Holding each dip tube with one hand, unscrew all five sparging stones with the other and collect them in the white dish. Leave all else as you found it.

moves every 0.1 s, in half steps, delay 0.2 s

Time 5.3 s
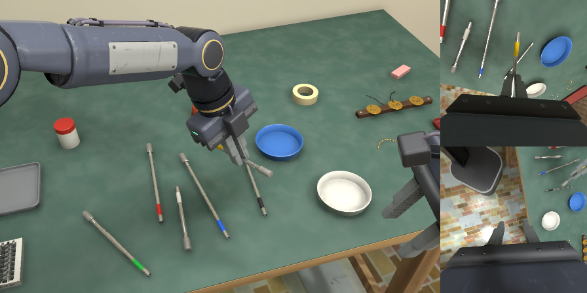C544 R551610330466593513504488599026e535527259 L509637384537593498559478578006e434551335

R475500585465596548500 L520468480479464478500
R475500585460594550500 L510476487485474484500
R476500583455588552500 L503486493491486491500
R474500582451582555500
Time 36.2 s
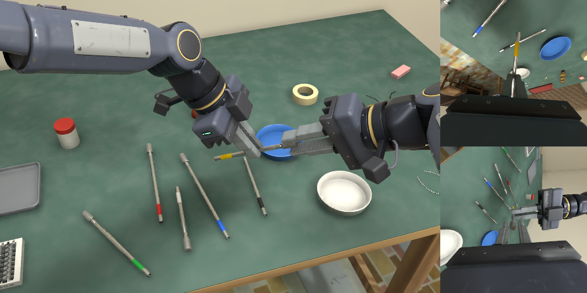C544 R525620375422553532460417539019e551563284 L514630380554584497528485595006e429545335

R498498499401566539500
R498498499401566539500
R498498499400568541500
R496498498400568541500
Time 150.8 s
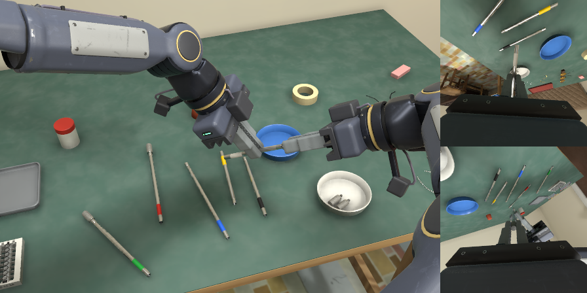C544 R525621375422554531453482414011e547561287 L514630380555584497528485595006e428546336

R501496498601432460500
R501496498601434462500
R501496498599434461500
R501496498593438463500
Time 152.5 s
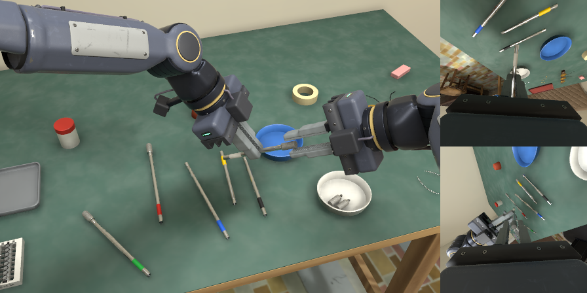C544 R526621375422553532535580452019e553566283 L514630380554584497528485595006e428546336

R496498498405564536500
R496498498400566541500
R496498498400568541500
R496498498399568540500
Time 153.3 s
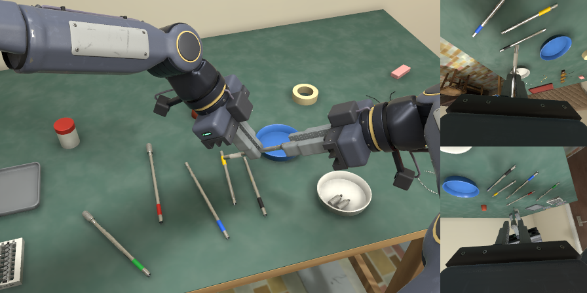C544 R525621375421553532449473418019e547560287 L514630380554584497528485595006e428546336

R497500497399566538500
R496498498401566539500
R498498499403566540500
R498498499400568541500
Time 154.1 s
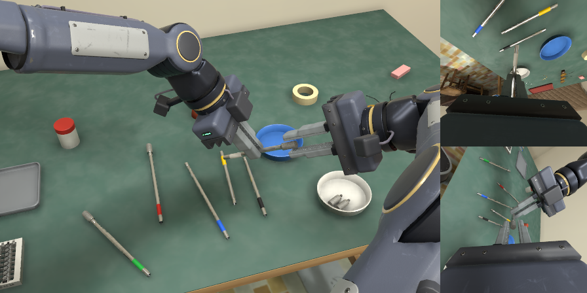C544 R525621375422553532478428566019e539556292 L514630380554584497528485595006e428546336

R496498498401566539500
R498500499399568540500
R498498499400568541500
R496498498401568539500
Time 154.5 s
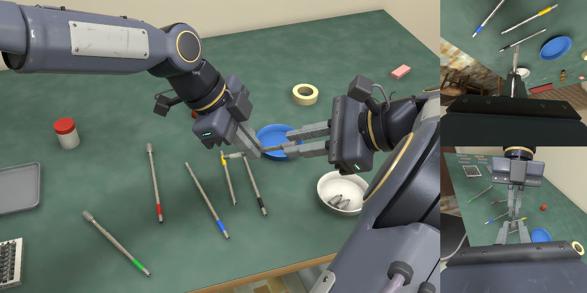C544 R525621375421553531531490594019e536556295 L514630380554584497528485595006e428546336

R496498498399568540500
R496498498401566539500e481502518
R498500499401568539500
R496498498400568541500
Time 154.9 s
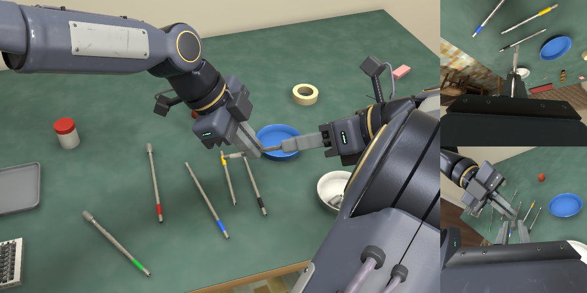C544 R525621375421553531562566543019e533555297 L514630380554584497528485595006e428546336

R498500499400568541500
R498498499407562537481
R496498498439540523500
R497498497474518508500
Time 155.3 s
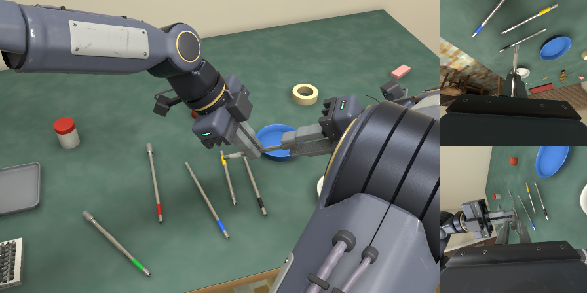C544 R525621375421553532541583462019e531555299 L514630380554584497528485595006e428546336

hold
R498498499500500500500
R498498499
hold
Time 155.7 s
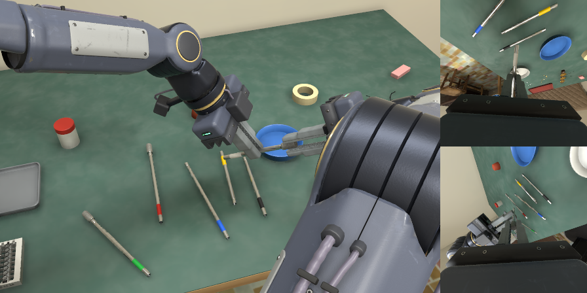C544 R525621375422553532534580450011e530555299 L514630380554584497528485595006e428546336

hold
R498498499540474485500
R498498499580446468500
R499498497599434461500
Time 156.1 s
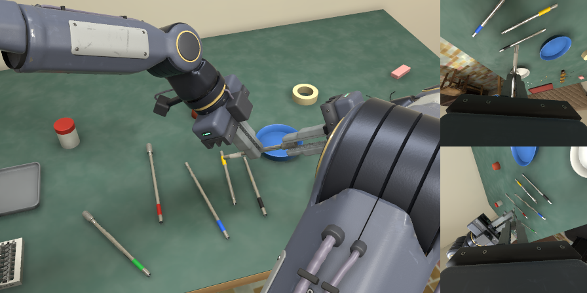C544 R525621375421553532540583460011e530555299 L514630380554584497528485595006e428546336

R499498497599434461500e511506496
R499498497599434461500
R498496499599434461500
R500496500601434460500
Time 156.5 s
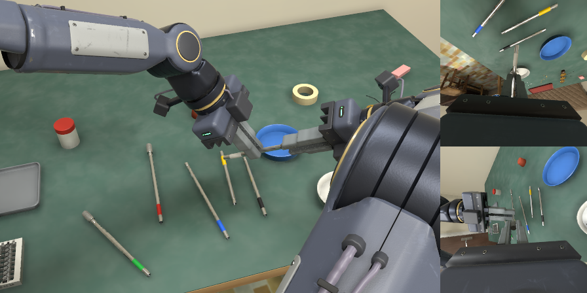C544 R525621375421553532561572532011e533555297 L514630380554584497528485595006e428546336

R501496498601432460500
R499498497601432460500
R499498497600434459500
R499498497601432460500
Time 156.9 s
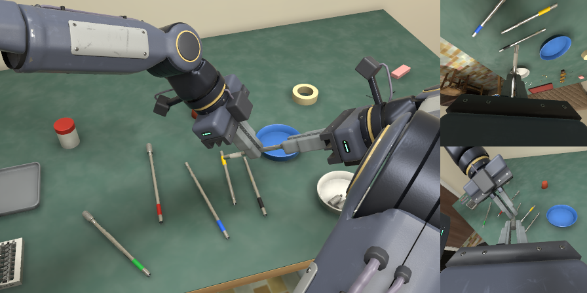C544 R525621375421553531543510590011e536556295 L514630380555584497528485595006e428546336

R500496500601432460500
R500498500601432460500
R501498498601434460500e511508494
R499498497599434461500
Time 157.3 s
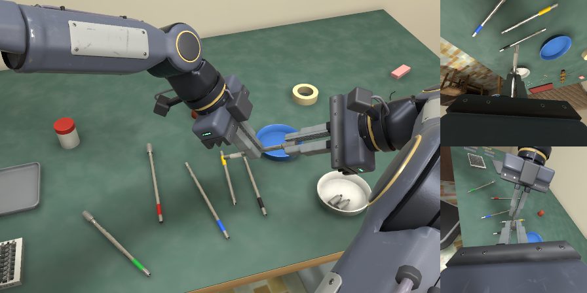C544 R525621375421553531491440579011e540557292 L514630380555584497528485595006e428546336

R501496498600434459500
R500496500601434460500
R501496498599434461500
R501496498599434461500
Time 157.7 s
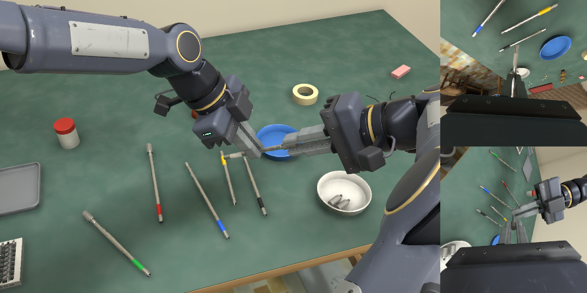C544 R525621375421553531446416509011e543558290 L514630380555584497528485595006e428546336

R501496498601434460500
R499498497601434460500
R501496498601434462500
R501496498599434461500
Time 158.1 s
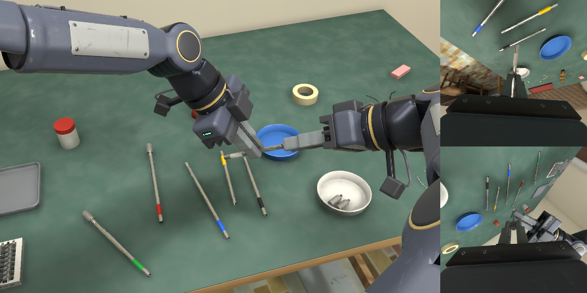C544 R525621375421553532442455432011e546560288 L514630380555584497528485595006e428546336

R501496498601434460500
R501496498601434460500
R501496498600434459500
R501496498599434461500e513518495
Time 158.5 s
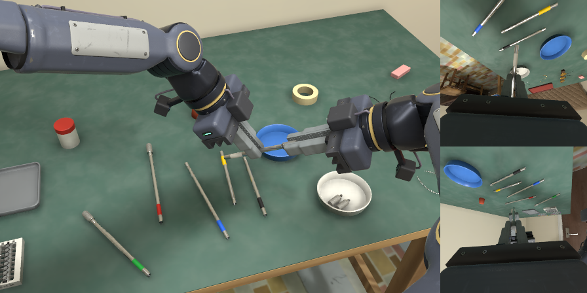C544 R525621375421553532482529406011e550563285 L514630380555584497528485595006e427546336

R501496498593438463500
R501498498561460477500
hold
hold
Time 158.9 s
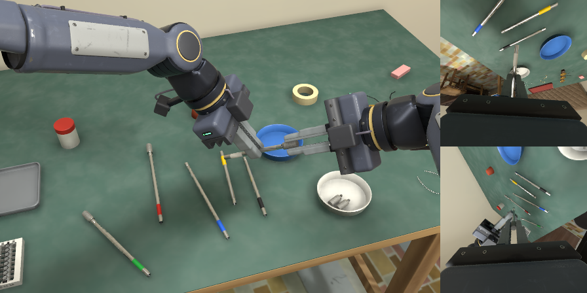C544 R526621375421553531532579447011e553566284 L514630380555584497528485595006e428546336

hold
R501496498500502500510
R501496498500502500508
hold
hold
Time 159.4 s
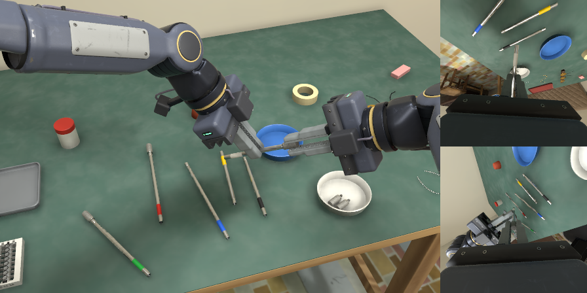C544 R526621375421553531535580452012e553566283 L514630380555584497528485595006e428546336

R496498498479514508500
R496498498441540524500
R495498498412560535500
R495500498401566539500
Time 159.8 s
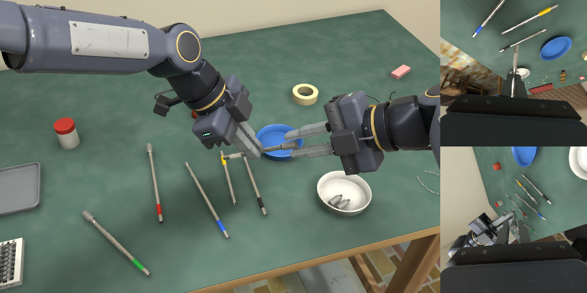C544 R526621375421553532528576442019e552565284 L514630380554584497528485595006e428546336

R496500498401566539500
R498498499400568541500
R498498499400568541500
R496498498399566540500
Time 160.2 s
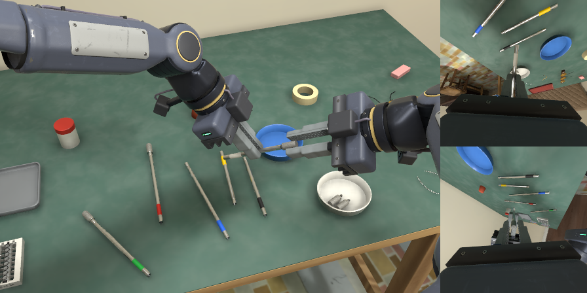C544 R526621375421553532475521405019e549562286 L514630380554584497528485595006e428546336

R496498498400566541500
R496498500401566539500
R496498498401566539500
R496498498399568540500
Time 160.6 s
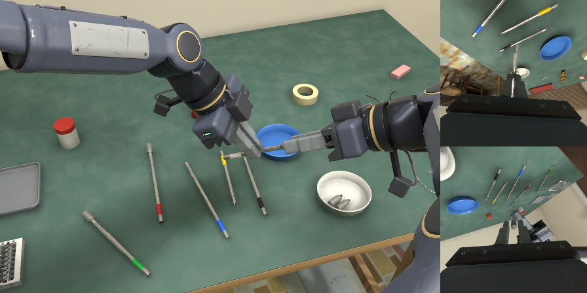C544 R526621375421553532440448439019e546559288 L514630380554584497528485595006e428546336

R499498497399570540500
R496498498400568541500
R496498498403566540500
R496500498400566541500
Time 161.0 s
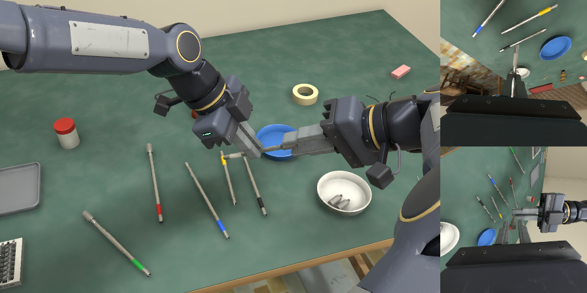C544 R526621375422553532450415520019e542557290 L514630380554584497528485595006e428546336

R498500499400566541500e479500517
R498500499399568540500
R496498498399568540500
R496498498401568539500
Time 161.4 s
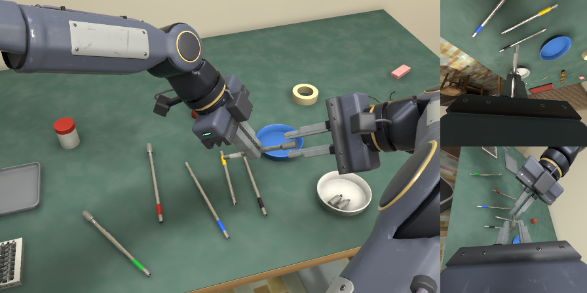C544 R526621375421553532498446584019e538556293 L514630380554584497528485595006e428546336

R496498498400568541500
R498498499401566539500
R498500499401566539500
R498498499399568540500
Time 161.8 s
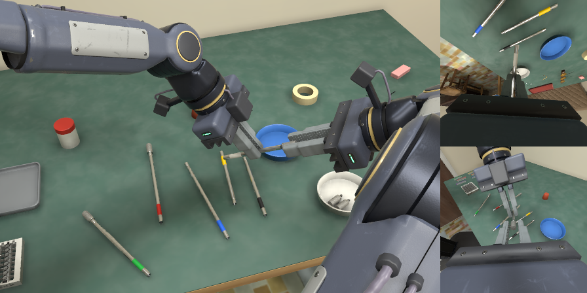C544 R525621375421553532547518586019e535555295 L514630380554584497528485595006e428546336

R496498498401568539500
R496498498403566540500
R496498498400568541500e482504516
R498500499399568540500
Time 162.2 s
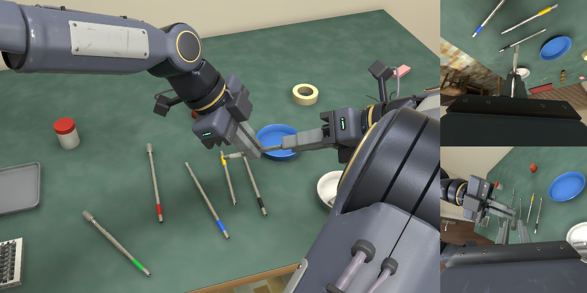C544 R525621375421553532561576523019e533555297 L514630380554584497528485595006e428546336

R498498499421554530481
R498498499460526515500
R499498497
hold
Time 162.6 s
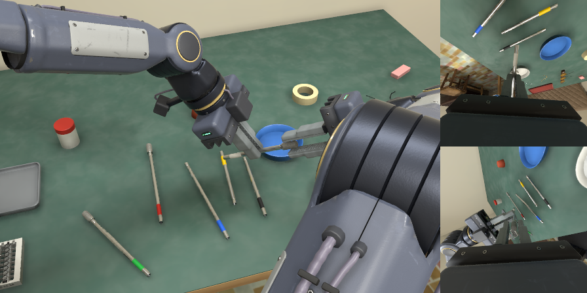C544 R525621375421553532535581452019e530555299 L514630380554584497528485595006e428546336

hold
hold
hold
hold
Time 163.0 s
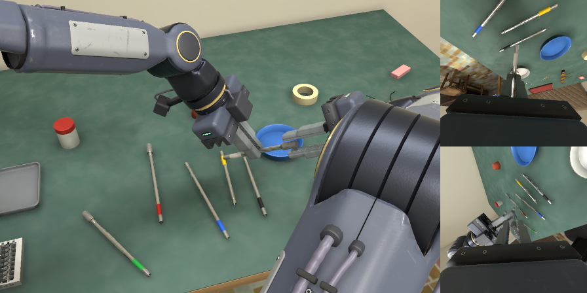C544 R525621375421553531534580450011e530555299 L514630380554584497528485595006e428546336

hold
hold
R498498499540474485500
R498498499578448467500
R499498497597436460500
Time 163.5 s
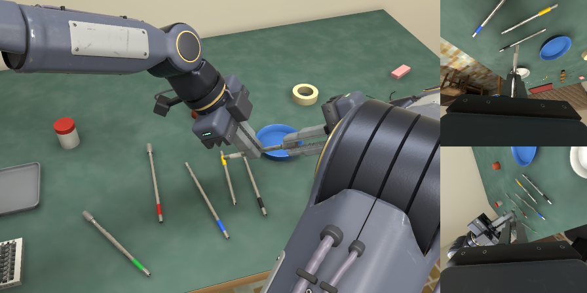C544 R525621375421553531540583461011e530555299 L514630380554584497528485595006e428546336

R499498497601432460500
R499498497599434461500
R498498499600434459500
R499496497599434461500e511506496
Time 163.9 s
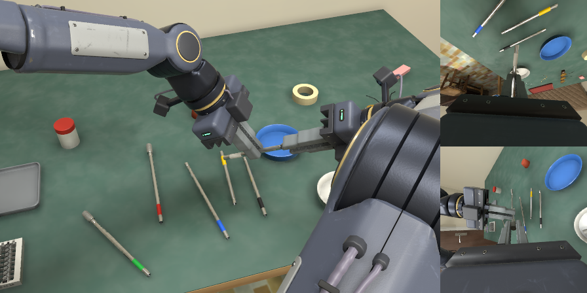C544 R525621375421553532561560551011e533555297 L514630380554584497528485595006e428546336

R499496497601432460500
R499498497601432460500
R498498499601432460500
R500498500600434459500
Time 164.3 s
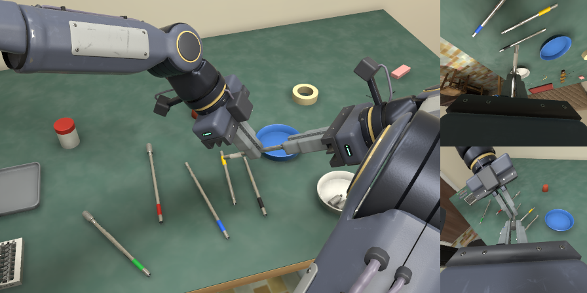C544 R525621375421553532538500593011e536555295 L514630380554584497528485595006e428546336

R501498498601432460500
R501498498600434459500
R501498498600434459500
R498496499599434461500
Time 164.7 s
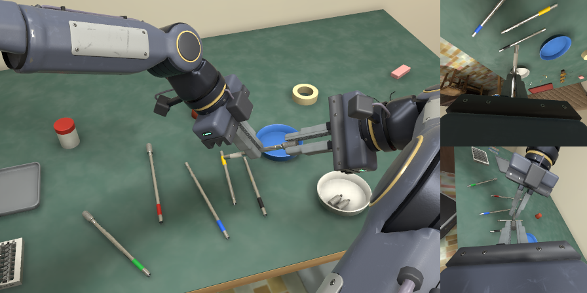C544 R525621375421553532478428566011e540556292 L514630380554584497528485595006e428546336

R500496500599434461500
R500496500601432460500
R501496498601434460500e514510493
R499496497599434461500
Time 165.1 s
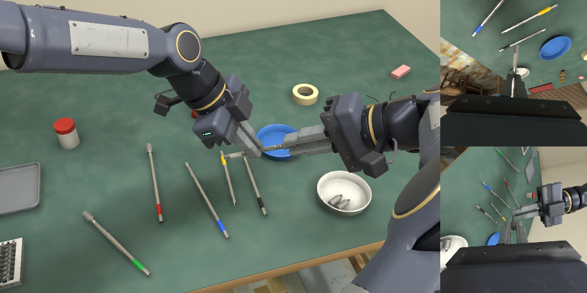C544 R525621375421553531443418498011e543558290 L514630380555584497528485595006e428546336

R499496497600434459500
R498496499599434461500
R501496498599434461500
R501496498601432460500
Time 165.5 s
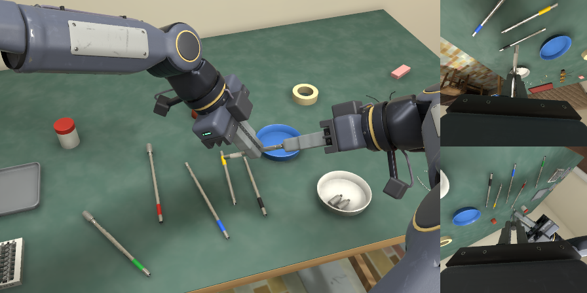C544 R526621375421553531445463425011e546560288 L514630380555584497528485595006e427546336

R501496498601434460500
R501496498599434461500
R501496498599434461500
R499496497599434461500
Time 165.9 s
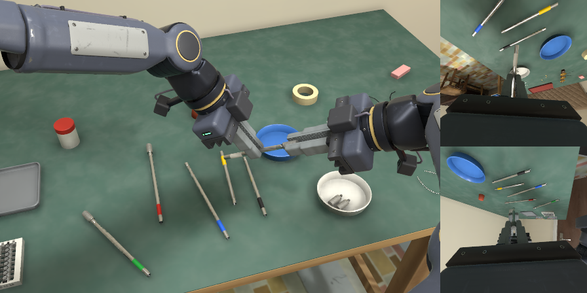C544 R526621375422553531489537408011e550563285 L514630380555584497528485595006e427546336

R499496497593438465500
R499496497564458476500
hold
hold
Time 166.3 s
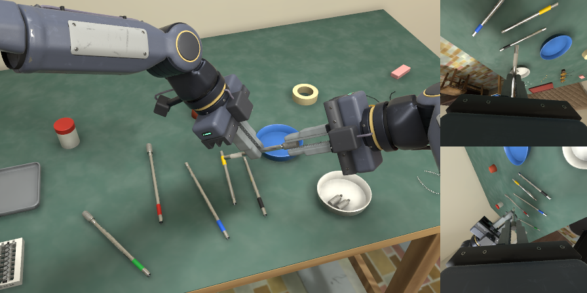C544 R526621375421553531534580450011e553566283 L514630380555584497528485595006e427546336

hold
R501496498500500500510
R501496498500500500508
hold
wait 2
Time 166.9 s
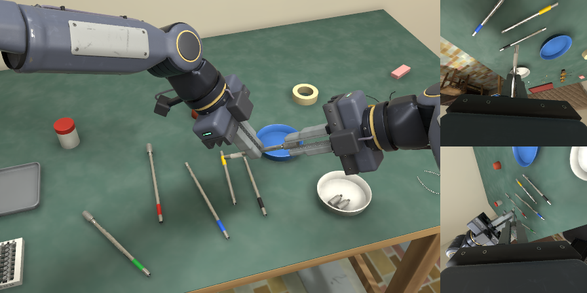C544 R526621375421553531536580452011e553567283 L514630380555584497528485595006e427546336

hold
R496500498478516510500
R496500498441540524500
R496498498412558535500
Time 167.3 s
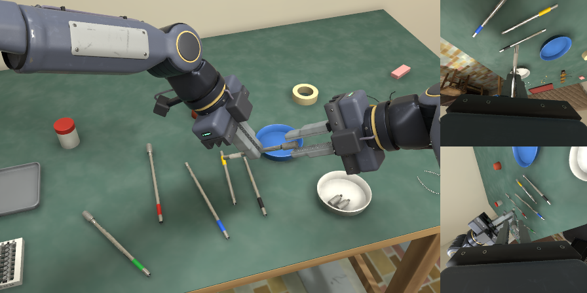C544 R526620375421553532534580451019e553566283 L514630380554584497528485595006e428546336

R496496500404566538500
R494498499401566539500
R496498498401566539500e478486519
R496498498399568540500
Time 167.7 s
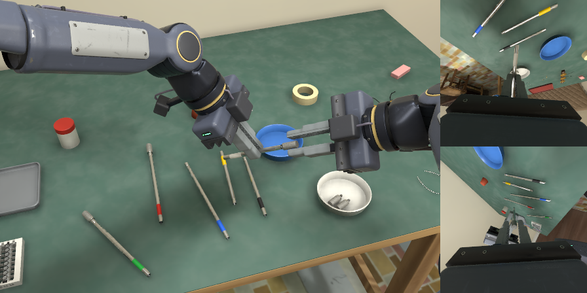C544 R526620375422553532489539408019e550563285 L514630380554584497528485595006e428546336

R496498498401568539500
R496500498400568541500
R498498499400568541500
R498498499400568541500
